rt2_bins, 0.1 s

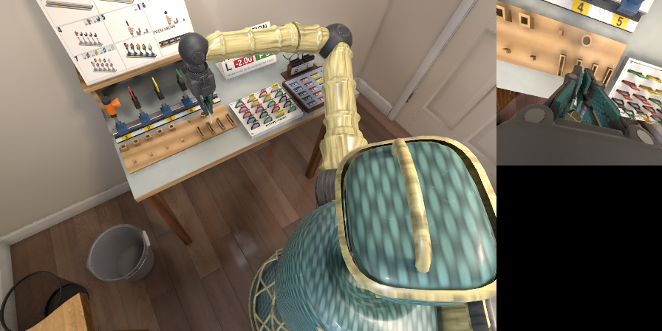R 558 -456 110, 0 1 -100, -72 -69 0, 3. Base. Camera 232 148 817, 14 -49 -86, -97 -26 -1

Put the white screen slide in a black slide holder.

0 133 117 141 128 128 128 255 128 128 128
